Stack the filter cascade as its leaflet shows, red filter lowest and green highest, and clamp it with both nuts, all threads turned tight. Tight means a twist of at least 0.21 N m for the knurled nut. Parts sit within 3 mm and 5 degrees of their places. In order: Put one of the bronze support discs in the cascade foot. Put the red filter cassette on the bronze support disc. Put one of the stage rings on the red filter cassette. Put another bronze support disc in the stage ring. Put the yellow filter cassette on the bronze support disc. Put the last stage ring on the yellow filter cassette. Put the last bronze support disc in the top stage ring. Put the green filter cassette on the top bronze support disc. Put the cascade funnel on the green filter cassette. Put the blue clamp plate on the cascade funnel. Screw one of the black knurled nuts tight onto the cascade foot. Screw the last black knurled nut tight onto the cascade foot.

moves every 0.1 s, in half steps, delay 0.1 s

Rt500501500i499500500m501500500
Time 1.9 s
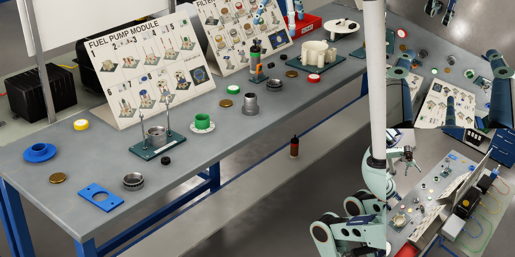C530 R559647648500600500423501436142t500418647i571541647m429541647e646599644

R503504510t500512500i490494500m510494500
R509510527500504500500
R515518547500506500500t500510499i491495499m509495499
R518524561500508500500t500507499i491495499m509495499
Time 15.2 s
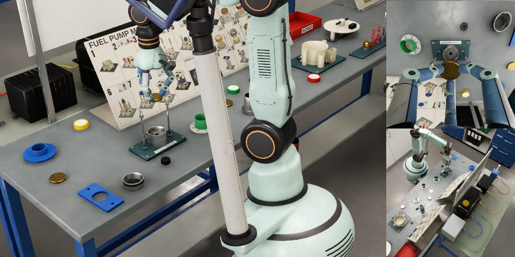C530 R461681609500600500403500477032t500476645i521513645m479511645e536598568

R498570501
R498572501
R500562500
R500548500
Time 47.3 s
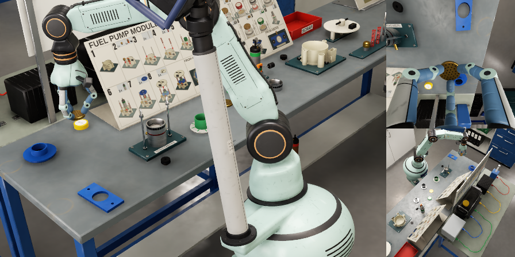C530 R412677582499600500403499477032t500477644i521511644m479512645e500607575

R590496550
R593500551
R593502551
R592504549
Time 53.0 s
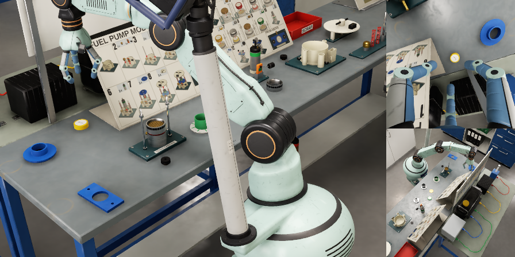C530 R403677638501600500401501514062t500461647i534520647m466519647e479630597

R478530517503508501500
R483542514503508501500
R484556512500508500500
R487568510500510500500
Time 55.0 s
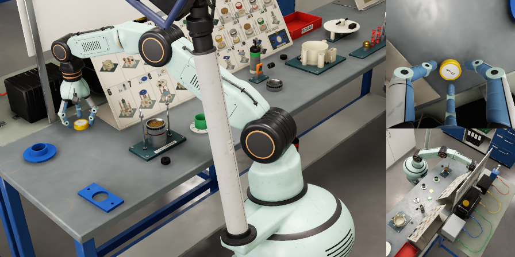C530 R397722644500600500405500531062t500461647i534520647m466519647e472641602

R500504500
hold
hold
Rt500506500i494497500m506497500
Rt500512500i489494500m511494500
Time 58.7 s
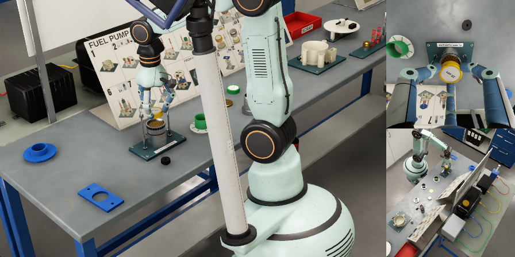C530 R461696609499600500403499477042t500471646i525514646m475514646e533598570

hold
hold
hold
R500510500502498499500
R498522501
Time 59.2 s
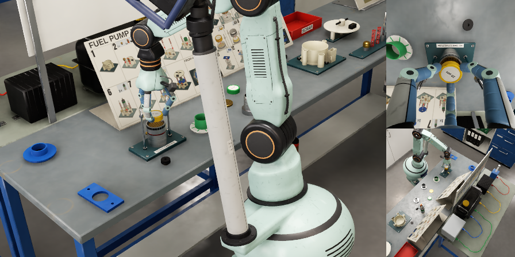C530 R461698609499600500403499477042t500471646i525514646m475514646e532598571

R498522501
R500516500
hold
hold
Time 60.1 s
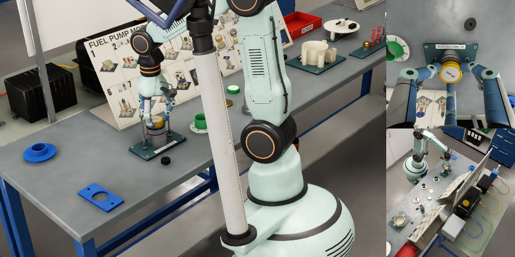C530 R461702609501600500403500476042t500471646i525515646m475515646e529599572

Rt500497500i503501500m497501500
Rt500495500i504502500m496502500
Rt500485500i512507500m488508500
Rt500488500m489507500
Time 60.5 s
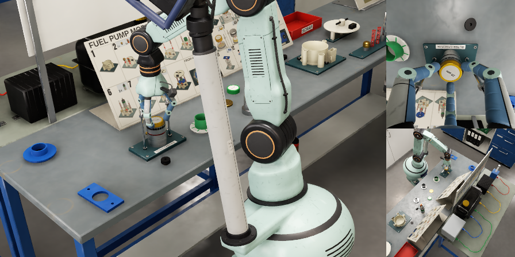C530 R461702609501600500403501476051t500466646i529516646m471516646e529599572

hold
Ri503502500m497502500
hold
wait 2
R500496500
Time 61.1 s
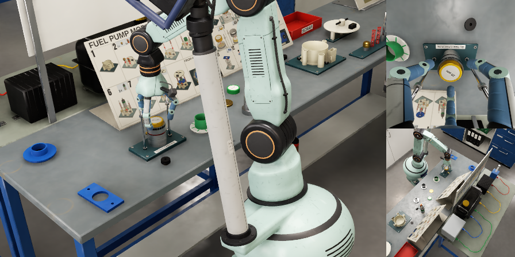C530 R461702609501600500403500476073t500456646i538522646m462522647e529599572

R500480500
R500460500
R500438500
R500426500
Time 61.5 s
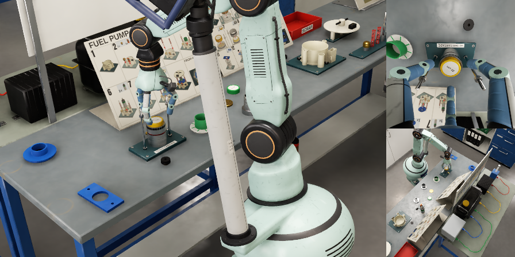C530 R461698609500600500403500476073t500456646i538522646m462522647e531598571

R504430503
R508442507
R523456521500498500500
R543468540500496500500
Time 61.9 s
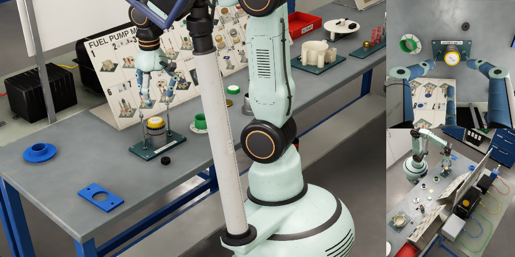C530 R462683610500600500403500476073t500456646i538522646m462522647e536598568

R563478554500494500500
R573486564502492499500
R578492569501492497500
R581498571501490497500
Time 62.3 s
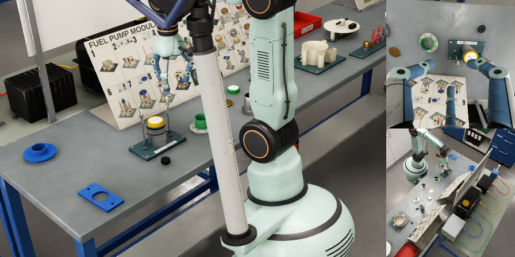C530 R477677623500600500404500471073t500456646i538522646m462522647e539597563

R580500572502490499500
R582500573502488499500
R582502573503488496500
R581502574503488496500
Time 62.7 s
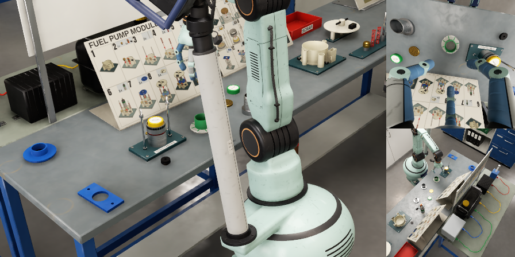C530 R492677636499600499407499464073t500456646i538522646m462522647e534597560

R581500574503488498500
R581500574502486499500
R582502573501486497500
R581502574501488497500
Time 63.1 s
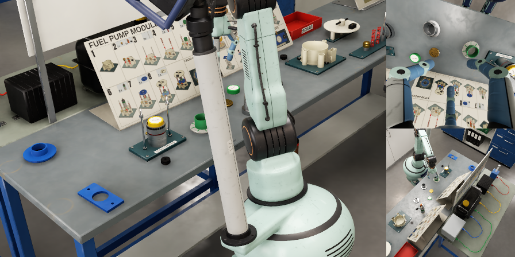C530 R513676654499600500411499454073t500456646i538522646m462522647e528598567

R581502574503488496500
R583502575503486498500
R582502573502486499500
R583504575501488497500
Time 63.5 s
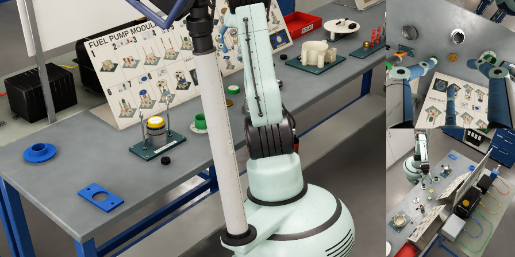C530 R529677668499600500415500447073t500456646i538522646m462522647e527600581

R581512574501488497500
R578522573502488499500
R575538568502490499500
R567556561502490499500
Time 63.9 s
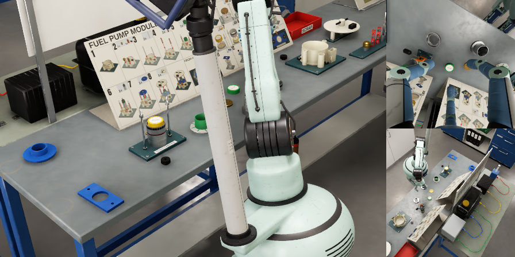C530 R549680685499600500421499438073t500456646i538522646m462522647e531605598

R554574550502490499500
R542588538501492497500
R525586525501494497500
R512578514502494499500
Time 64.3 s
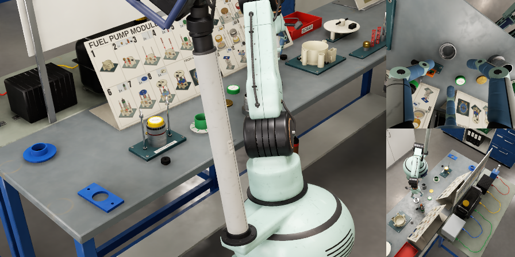C530 R560696695500600499426499433073t500456646i538522646m462522647e537612611

R506562506
R501542502502498499500
R500522500
R500508500
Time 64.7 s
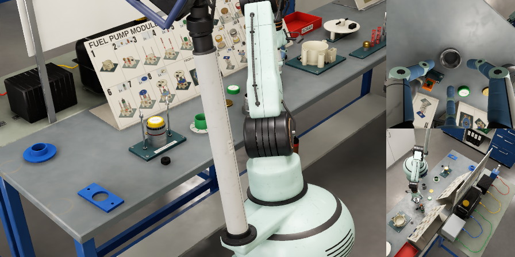C530 R561707696500600500427500431073t500456646i538522646m462522647e538616616

hold
hold
R504516500
R510536497
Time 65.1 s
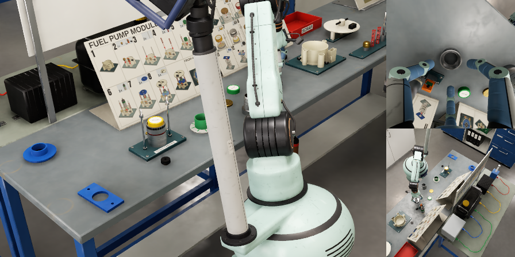C530 R561709696500600500428500431073t500456646i538522646m462522647e538616616

R510548497
R508550498
R503544498
R500532500
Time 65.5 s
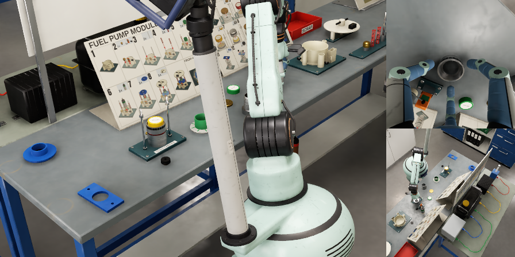C530 R563719695500600500427500431073t500456646i538522646m462522647e539618619

R500518500
hold
hold
hold
Rt500512500i490494500m510494500
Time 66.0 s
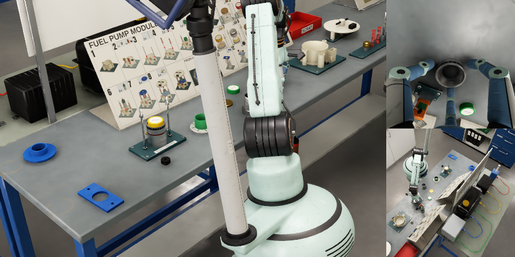C530 R563722695500600500428500431073t500456646i538522646m462522647e540619620

hold
Rt500508500i493496500m507496500
Rt500503499i495498499m505497499
Rt500506498i492495497m508495497
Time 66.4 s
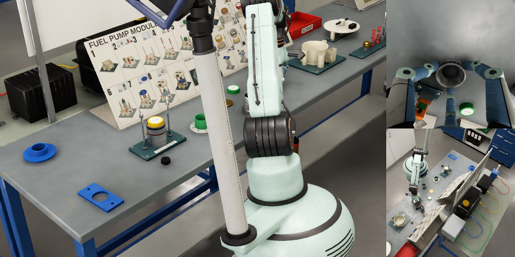C530 R563722695500600500428500431054t500465646i531518647m470518647e540619620

Rt500508497i489493496m510494496
R500488500
R500468500t500507498m509495497
R499446498
R499426498i490494497
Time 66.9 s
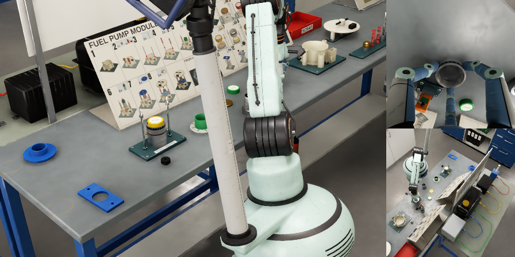C530 R563718695500600500427500431053t500466646i530517646m471517646e539618619

R496408497498502501500
R492402493498506501500
R482400485500508500500
R472402475500508500500
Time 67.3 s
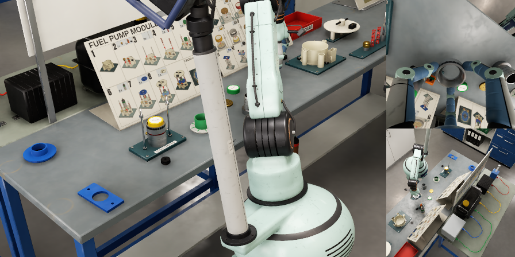C530 R562698694500600500425500433053t500466646i530517646m471517646e538614613

R459412464500508500500
R448426453498508501500
R436444444498510501500
R428462437498510501500
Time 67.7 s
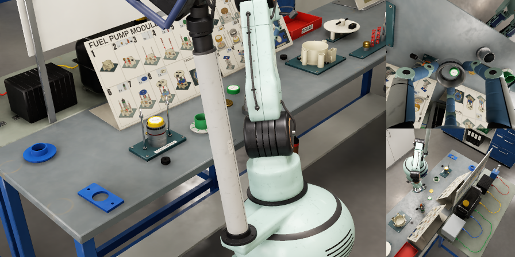C530 R552680686500600501421501438053t500466646i530517646m471517646e533607602

R422478431498510501500
R420490431498512501500
R421496432498512501500
R420500431499512503500
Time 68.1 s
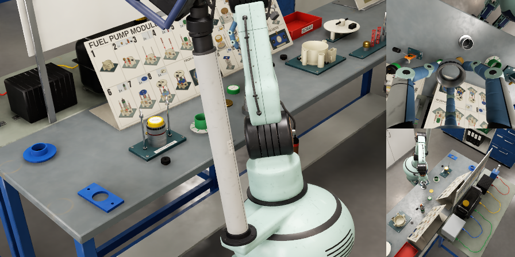C530 R534675671500600500416501445053t500466646i530517646m471517646e528602586

R420500428499512503500
R421500430498512501500i490493497
R421500432498514501500
R421500432499514503500
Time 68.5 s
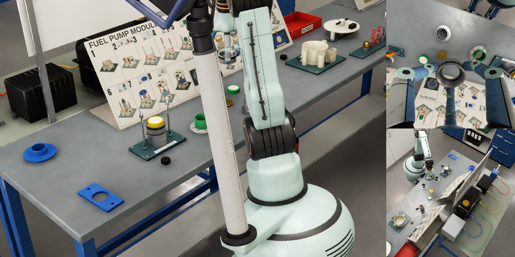C530 R516675656501600501411501454053t500466646i530517646m471517646e527599570

R422500431499512503500
R421500432498510501500
R420500431498512501500
R420500431498512501500
